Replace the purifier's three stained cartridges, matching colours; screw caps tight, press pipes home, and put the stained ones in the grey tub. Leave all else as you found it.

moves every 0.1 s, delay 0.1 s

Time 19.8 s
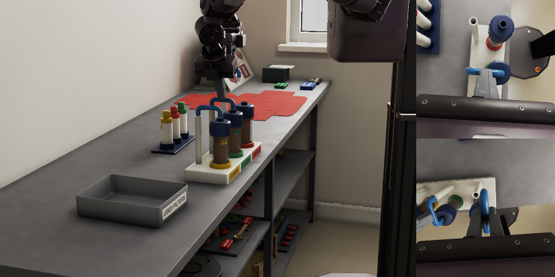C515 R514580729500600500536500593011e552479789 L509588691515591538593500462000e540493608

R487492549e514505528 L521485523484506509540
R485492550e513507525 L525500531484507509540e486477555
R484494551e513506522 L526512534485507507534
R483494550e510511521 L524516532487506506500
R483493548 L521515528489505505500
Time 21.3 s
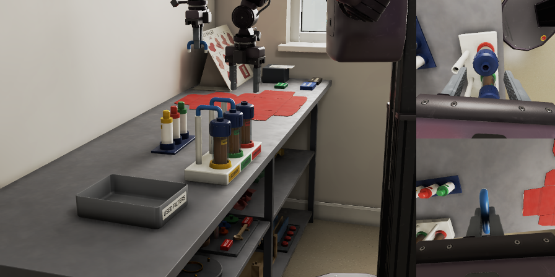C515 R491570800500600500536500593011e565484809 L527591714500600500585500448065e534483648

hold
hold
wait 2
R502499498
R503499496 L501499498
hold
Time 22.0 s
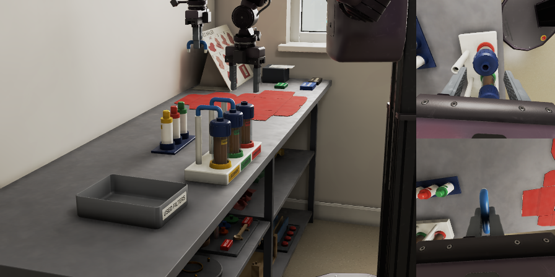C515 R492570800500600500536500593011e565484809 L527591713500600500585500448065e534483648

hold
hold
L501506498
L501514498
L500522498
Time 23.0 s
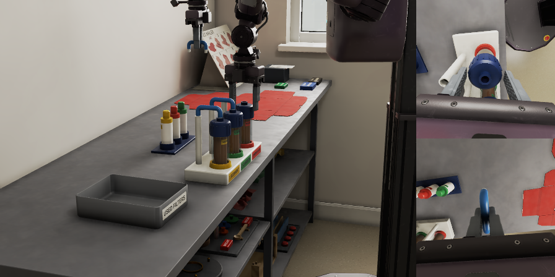C515 R492570800500600500536500593011e565484809 L527607713500600500585500448065e530493652

L501506499
hold
hold
L501499499500500500484
hold
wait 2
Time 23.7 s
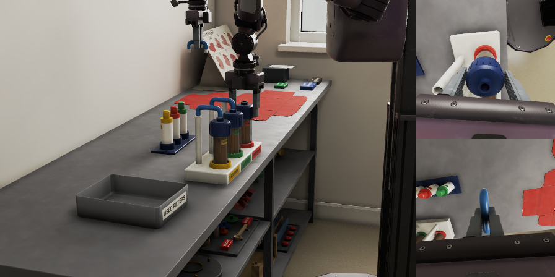C515 R492570800500600500536500593011e565484809 L527609713500600500585500448065e529494653

L501500499
hold
hold
L502500499500500500492
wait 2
L502500499500477500500
L502500499500454500500
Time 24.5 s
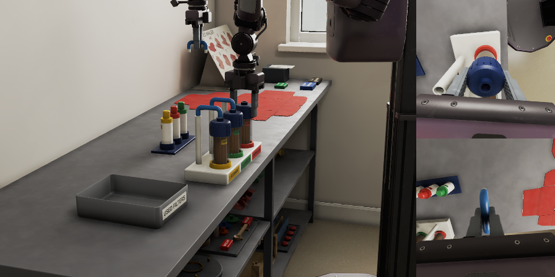C515 R492570800500600500536500593011e565484809 L527609713500600500591500459056e529495652

L501500499500445500500
L501500499500444500500e495516493
L501500499500444500500
L501500499500445500500
L500500499500446500500
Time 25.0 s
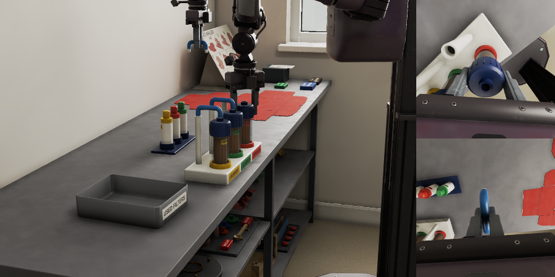C515 R492570800500600500536500593011e565484809 L527609713500600500581500558056e526504647

L500500499500446500500
L500500499500445500500e498513497
L500500498500445500500
L500500498500446500500e499506498
L500500498500446500500e500502501
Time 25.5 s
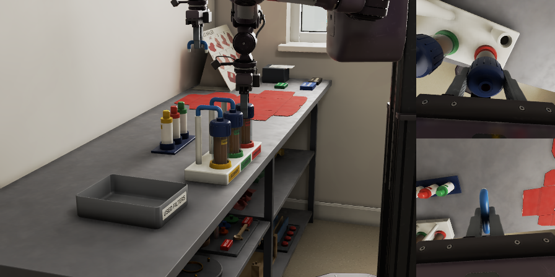C515 R492570800500600500536500593011e565484809 L527609713500600500491500600056e525511645

L500500498500445500500e500501501
L500500497500445500500e500502500
R501498498 L500500497500446500500e500500501
L500500497500446500500e500500501
L500500497500446500500e500499500
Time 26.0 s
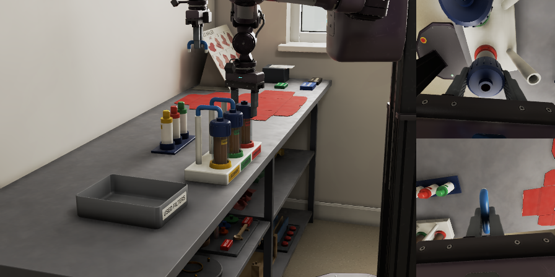C515 R492570800500600500536500593011e565484809 L527609713500600500410500543056e525511645

L500500497500445500500e500501501
L501500497499445500500e499503499
L501500496499446500500e500500502
L501500496499446500500e500504501
L501500496499450500510e499510499
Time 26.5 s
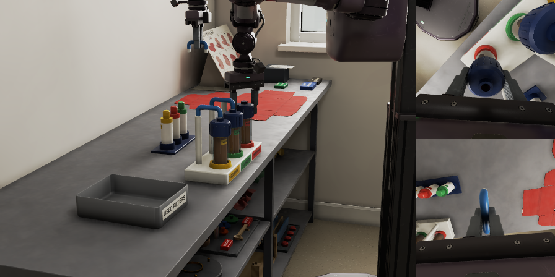C515 R492570800500600500536500593011e565484809 L526609713500600500417500444056e525511645

L502500497500469500509
L502500497500489500500
hold
L501499499500504500500
L501499500500524500500
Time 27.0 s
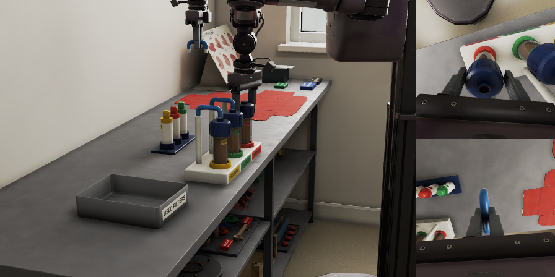C515 R492570799500600500536500593011e565484809 L527609712500600500434500425065e525513644

L501499500500544500500
L501499499500553500500e502485508
L501499499500555500500
L501499499500555500500
L501499498500555500500e503484508
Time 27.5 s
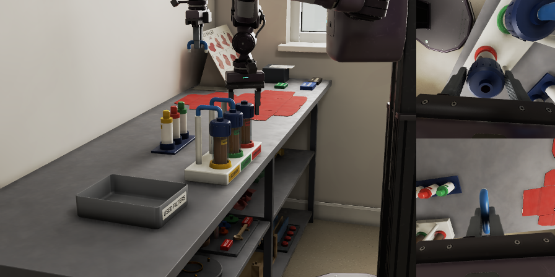C515 R492570800500600500536500593011e565484809 L527609713500600500401500511065e526506646

L501500498500554500500
L501500499500554500500
L501499499500555500500e505484510
L501499499501555500500
L501499499501555500500
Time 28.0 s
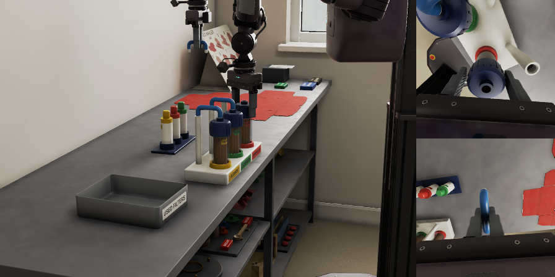C515 R492570800500600500536500593011e565484809 L527609713500600500459500591065e528497651

L501499499500555501500e506484512
L501499499500554501500
L501499499500554500500
L501500499500555500500e509484513
L501500499500555500500
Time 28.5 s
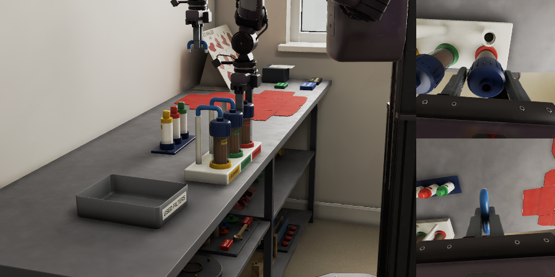C515 R492570800500600500536500593011e565484809 L527609713500600500559500581065e532488657

L501499499500555500500e506491509
L501499499500554500500e503495505
L501499499500554500500e500500502
L500499499500555500500e498503499
L500500499500555499500e499502500
